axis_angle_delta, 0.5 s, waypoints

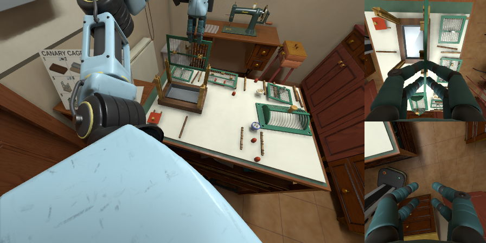R 522 -441 257, 0 0 -100, 37 -93 0, 25, tips 19 -20 131, 19 21 131, -19 20 131, -19 -20 131. L 485 451 298, -1 0 -100, 82 57 -1, 0, tips 19 7 129, 19 -7 130, -19 -7 131, -19 7 131. Base. Head 51 57. Camera 97 53 537, 34 42 -84, 78 -62 0

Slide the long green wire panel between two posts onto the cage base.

right position: 0.0 0.1 0.1; rotation: -0.99 0.16 0.07 0.1; gripper: 2.5; index: 0.0 0.0 0.0; middle: 0.0 0.0 0.0; ring: 0.0 0.0 0.0
left position: 0.1 0.0 -8.3; rotation: -0.89 -0.44 0.13 0.6; thumb: 0.0 -2.6 -1.7; index: 0.0 4.1 -3.8; middle: 0.0 4.3 -3.8; ring: 0.0 -4.1 -3.8
base: 0.0 0.0 0.0
head: -0.1 0.0
